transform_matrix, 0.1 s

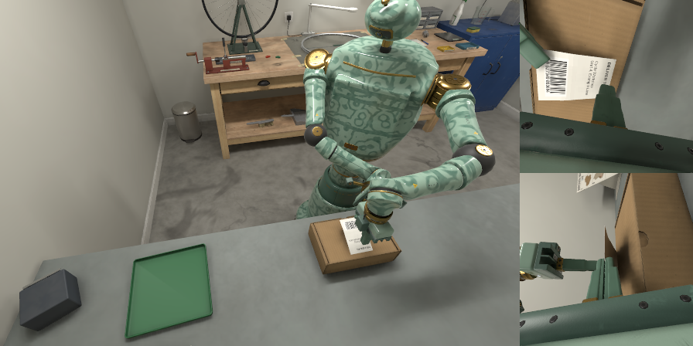R 502 142 111, 100 -4 -6, -7 -27 -96, 0. L 589 186 133, 5 5 -100, 73 68 7, 0. Base. Camera 1071 131 824, -58 -39 -72, -54 84 -3
right matrix: -0.018 -0.070 0.997 0.502 -0.963 -0.267 -0.036 0.142 0.269 -0.961 -0.063 0.111; gripper: 0.000
left matrix: -0.681 0.731 0.048 0.589 0.732 0.679 0.055 0.186 0.007 0.073 -0.997 0.133; gripper: 0.000
base: 0.000 0.000 0.000

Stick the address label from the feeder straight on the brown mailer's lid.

right matrix: -0.019 -0.137 0.990 0.500 -0.970 -0.238 -0.051 0.140 0.243 -0.961 -0.128 0.101
left matrix: -0.687 0.726 0.023 0.586 0.726 0.686 0.035 0.183 0.009 0.041 -0.999 0.110
